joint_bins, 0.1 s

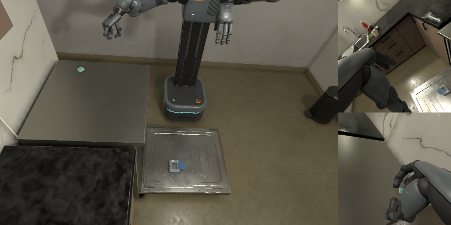R joints -13 58 31 124 37 -91 57, 447 -562 1051, 17 2 -99, 62 -78 9, 10, tips 18 28 106, 26 66 106, 6 44 73, -13 40 65. L joints 107 44 -70 75 -101 85 -125, 606 -24 1210, 0 0 -100, -100 0 0, 96, tips 17 13 122, 29 -106 123, 6 -107 125, -18 -107 121. Torso joints 642. Camera 1538 -320 1720, -64 8 -76, 2 100 9

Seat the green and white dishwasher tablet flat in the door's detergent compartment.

128 129 123 123 121 129 142 60 128 128 128 128 128 128 128 128 128 128 128 127 128 128 128 128 128 128 128 255 128 128 128 128 128 128 128 128 128 128 128 128 128
